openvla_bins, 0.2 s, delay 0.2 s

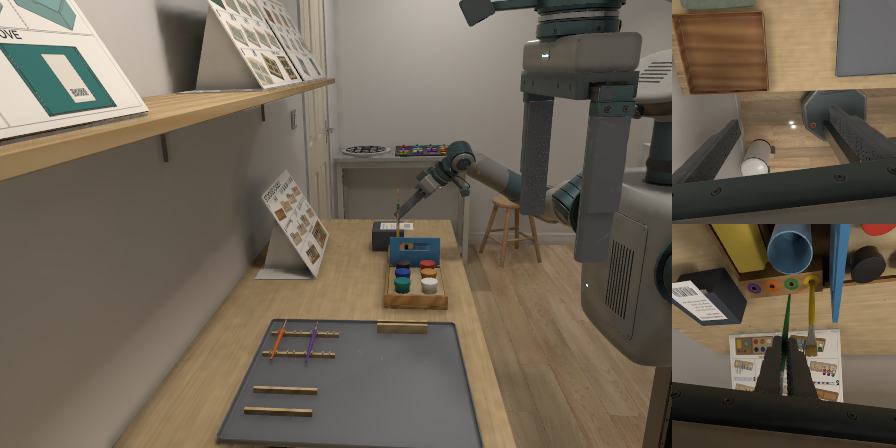R 198 -33 1576, -60 61 52, -45 28 -85, 8. L 211 -2 485, 4 95 30, 2 -30 95, 128. Base. Camera 627, -4 -95 -30

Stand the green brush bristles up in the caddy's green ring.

128 136 130 128 128 128 1 128 128 128 128 128 128 255 128 128 128
